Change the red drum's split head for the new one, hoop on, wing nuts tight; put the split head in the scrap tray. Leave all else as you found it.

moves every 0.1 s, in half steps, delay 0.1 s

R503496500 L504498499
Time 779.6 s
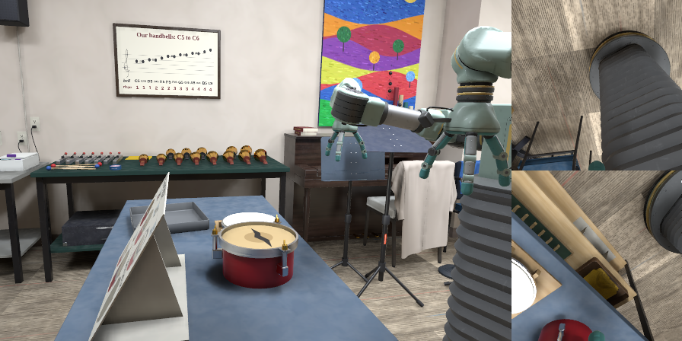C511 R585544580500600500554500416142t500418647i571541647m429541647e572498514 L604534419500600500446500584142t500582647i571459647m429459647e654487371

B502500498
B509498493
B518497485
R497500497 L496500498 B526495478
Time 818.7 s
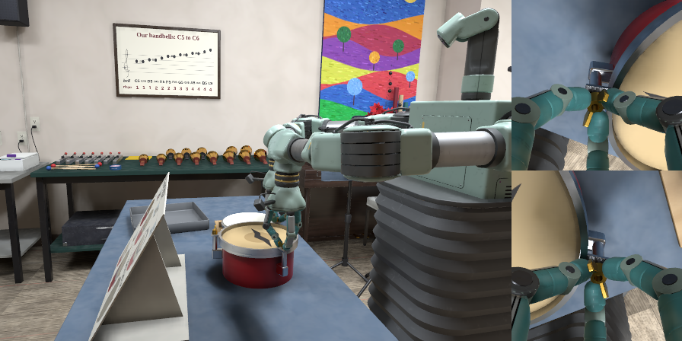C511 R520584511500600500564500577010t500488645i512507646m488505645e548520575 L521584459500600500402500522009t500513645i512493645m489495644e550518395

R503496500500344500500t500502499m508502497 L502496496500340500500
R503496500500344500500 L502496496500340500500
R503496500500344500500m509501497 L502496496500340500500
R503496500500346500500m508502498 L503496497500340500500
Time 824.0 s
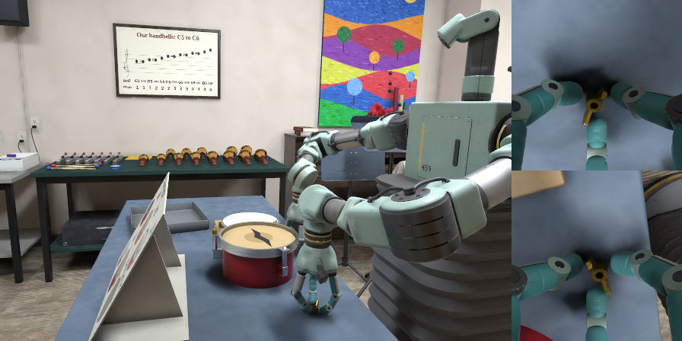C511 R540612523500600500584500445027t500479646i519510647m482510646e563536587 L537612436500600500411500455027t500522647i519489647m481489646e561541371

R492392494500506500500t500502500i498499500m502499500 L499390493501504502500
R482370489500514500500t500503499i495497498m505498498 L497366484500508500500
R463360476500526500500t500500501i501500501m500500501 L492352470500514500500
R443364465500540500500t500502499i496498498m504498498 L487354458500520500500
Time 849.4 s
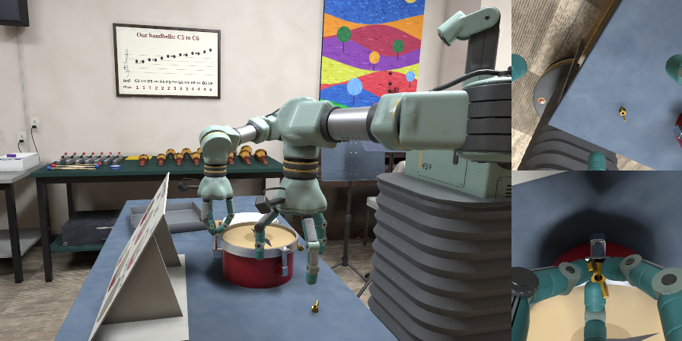C511 R475584484499600500542500591009t500488645i512506646m489505645e527514531 L520567399500600500404500529119t500567647i559466647m441466647e572503350

R503496503500350500500i489494494m512502495
R503496503500350500500i489493493
R503496503501350502500e498500491
R503496503501350502500
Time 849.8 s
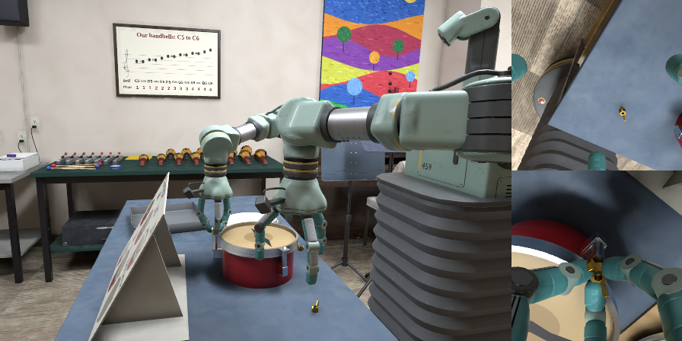C511 R475584484500600500463500593009t500488645i512506646m489505645e527512531 L520567399500600500404500529119t500567647i559466647m441466647e572503350

R503496503501358502500t500503498i487493492
R503494503500396500500
R501492502500440500500
R503484500t500505498m511500495
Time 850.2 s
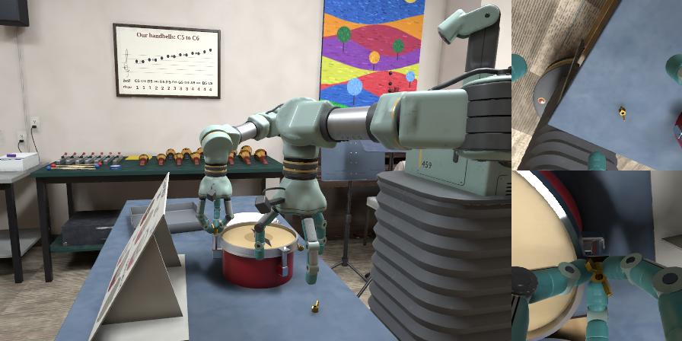C511 R475584485499600500412499547009t500488644i513506646m491506644e527511531 L520567399500600500404500529119t500567647i559466647m441466647e572503350

R503476500
R503468500
R504466502
R504472502
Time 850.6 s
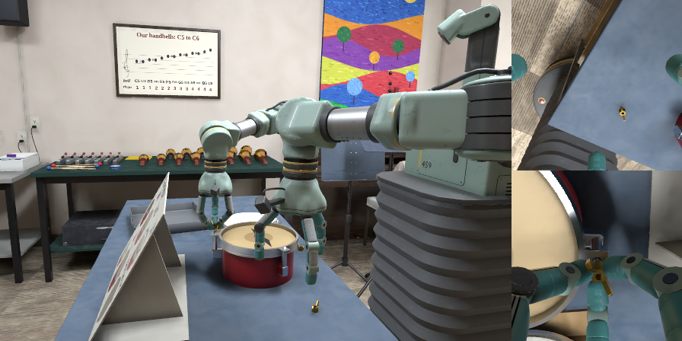C511 R475581485499600500409499542009t500488644i513506646m491506644e528509531 L520567399500600500404500529119t500567647i559466647m441466647e572503350

Rt500504498i485494492
hold
hold
hold
R496482517500524500500
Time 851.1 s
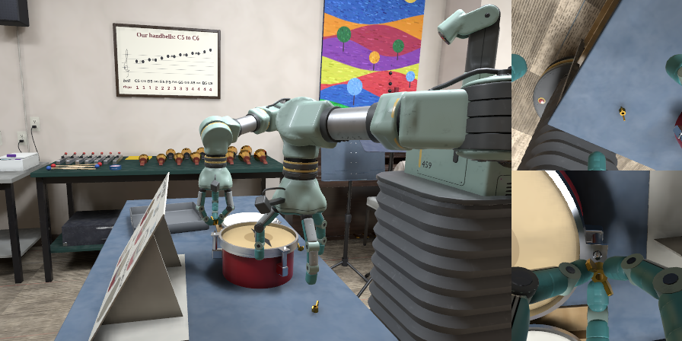C511 R475578485499600500409499542009t500488644i513507646m491506644e528507531 L520567399500600500404500529119t500567647i559466647m441466647e572503350

R490474535500552500500
R479488561500590500500
R473522579500616500500
R468566591500634500500
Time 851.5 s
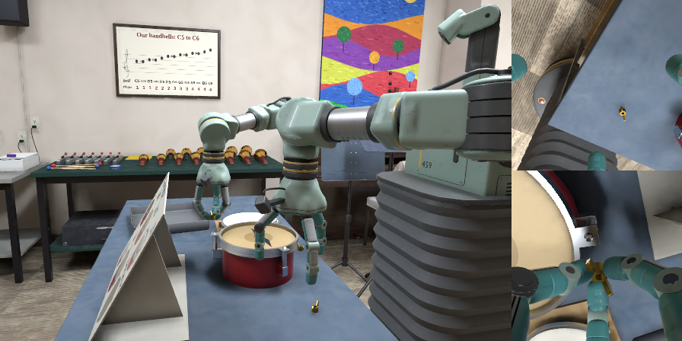C511 R472576490499600500425500567009t500488644i513507646m491506644e528506533 L520567399500600500404500529119t500567647i559466647m441466647e572503350

R467600593500636500500
R470628582500620500500t501503499i484494492m510499496
R477640565500596500500
R489632542500564500500
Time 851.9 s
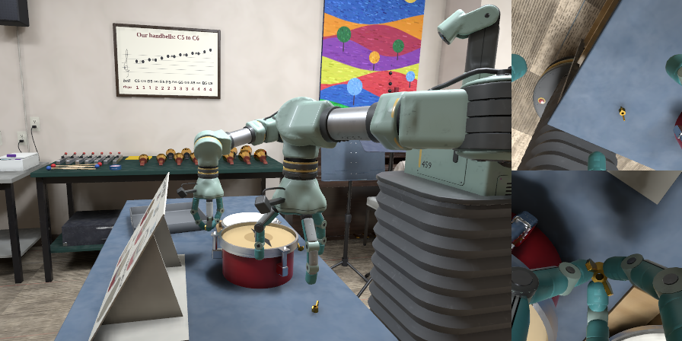C511 R467592504500600500486500599009t500488645i513507646m491506645e529516537 L520567399500600500404500529119t500567647i559466647m441466647e572503350

R496608522500536503500t501503498i485493491
R502578509t501503499i485493492m509500496
R504552505t501502499i489495494m506500497
R504528502t500501500i496498498m502500499
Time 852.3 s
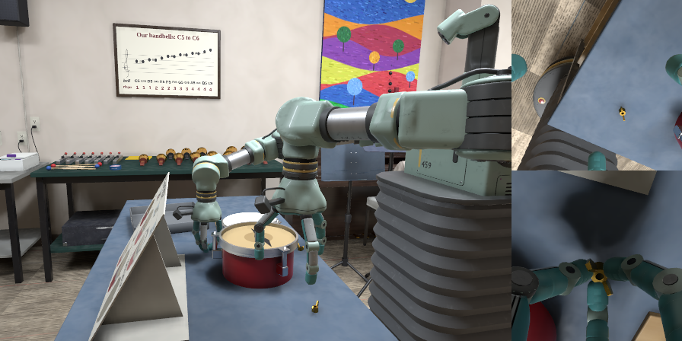C511 R466609508500600500508500600009t500488645i512508646m491506645e529528534 L520567399500600500404500529119t500567647i559466647m441466647e572503350

Rt500499500i501500500m499500500
Rt500498500i502501500m499501500
Rt500496500i502502500m498502500
Rt500495500i503502500m497503500
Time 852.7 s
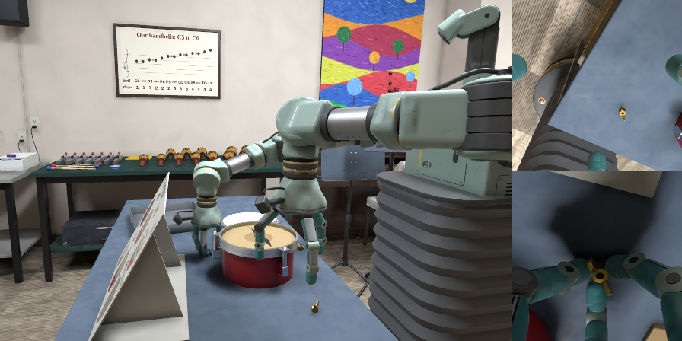C511 R466612508499600500508500600013t500487645i515509646m489506645e529531532 L520567399500600500404500529119t500567647i559466647m441466647e572503350

Rt500494501i504502500m494504501
R506496500t500495501m494503501
Rt500496501m495502501
Rm497501501
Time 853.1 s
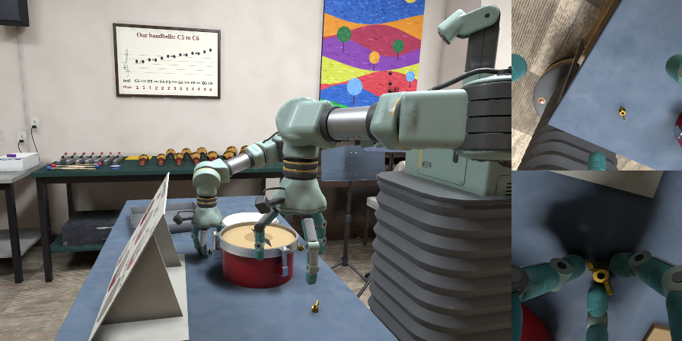C511 R466612508499600500508500600024t500480646i518511646m484510646e529531532 L520567399500600500404500529119t500567647i559466647m441466647e572503350

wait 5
R506496500
hold
hold
hold
R504468499t500494500i504503500m495503500 L503470500
R507444499t500495500i504502500 L501446502
